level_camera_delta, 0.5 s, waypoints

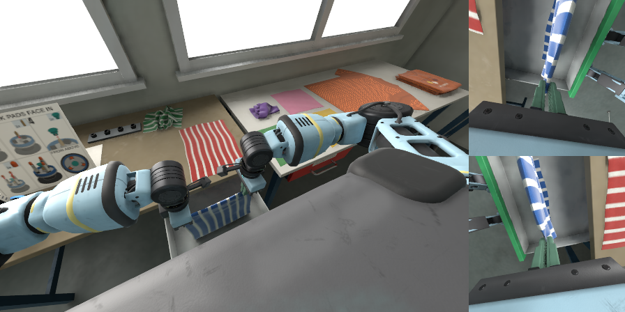R 37 499 259, -8 100 -3, -41 0 91, 3. L -157 498 164, -8 100 -3, 41 0 -91, 8. Base. Head -25 50. Camera 1387, 0 77 64, 100 0 0

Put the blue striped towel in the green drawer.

R533587417500499500497 L534586417500500500498 E500500
